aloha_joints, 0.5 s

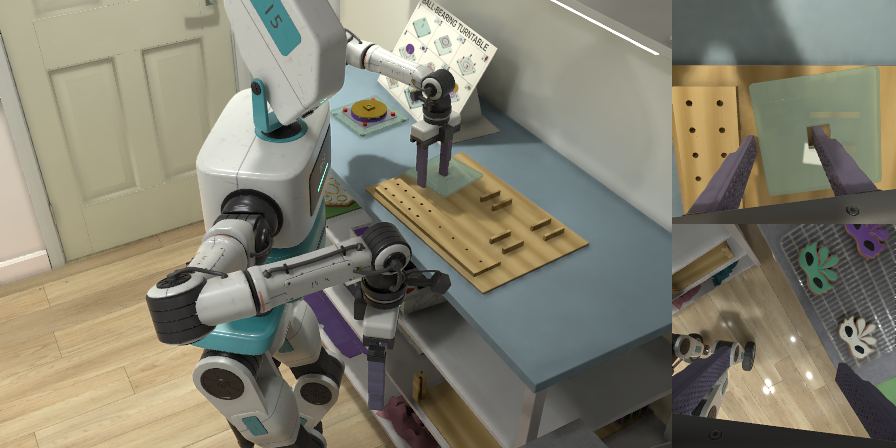R joints 6 110 11 119 115 -94 31, 324 -392 197, 0 0 -100, 0 -100 0, 128. L joints 93 89 -96 119 -91 87 -10, 344 418 40, 1 -1 -100, 64 77 0, 68. Torso joints 360. Base. Camera 428 -1289 1194, -15 78 -61, 98 18 -2
[1.617, 1.562, -1.670, 2.082, -1.595, 1.517, -0.169, 0.53, 0.101, 1.916, 0.190, 2.082, 2.015, -1.646, 0.544, 1.00, 0.360, 0.000, 0.000, 0.000]

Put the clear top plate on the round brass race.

[1.628, 1.564, -1.653, 2.085, -1.581, 1.541, -0.169, 0.36, 0.103, 1.915, 0.188, 2.083, 2.014, -1.647, 0.544, 1.00, 0.360, 0.000, 0.000, 0.000]
